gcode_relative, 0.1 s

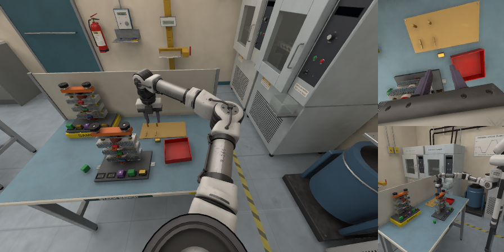R 769 241 174, 2 1 -100, 20 -98 -1, 43. Base. Camera 252 8 644, 72 7 -69, 9 -100 0

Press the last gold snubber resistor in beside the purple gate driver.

G91 G1 X0.0 Y0.2 Z-25.6
